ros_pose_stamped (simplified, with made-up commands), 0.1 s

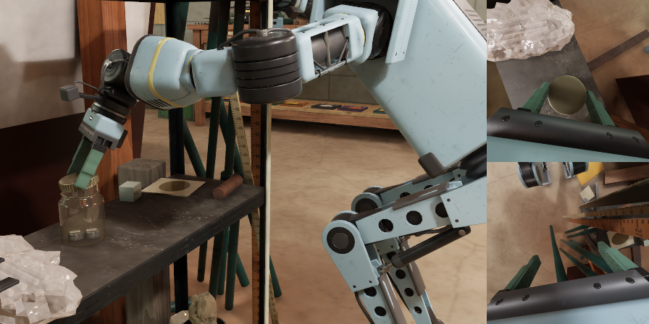R 432 10 289, 0 0 -100, 0 100 0, 110. L 513 620 126, 27 40 -88, 82 -57 0, 68. Camera -206 1317 401, 46 -85 -25, -88 -48 0
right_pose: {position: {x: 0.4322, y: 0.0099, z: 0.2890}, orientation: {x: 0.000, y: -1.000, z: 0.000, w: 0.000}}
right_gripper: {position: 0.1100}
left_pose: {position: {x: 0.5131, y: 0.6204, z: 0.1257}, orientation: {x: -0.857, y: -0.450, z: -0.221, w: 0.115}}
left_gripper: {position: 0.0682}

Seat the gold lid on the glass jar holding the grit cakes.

right_pose: {position: {x: 0.4321, y: 0.0098, z: 0.2891}, orientation: {x: 0.000, y: -1.000, z: 0.000, w: 0.000}}
left_pose: {position: {x: 0.5105, y: 0.6175, z: 0.1232}, orientation: {x: -0.847, y: -0.446, z: -0.259, w: 0.132}}
left_gripper: {position: 0.0588}
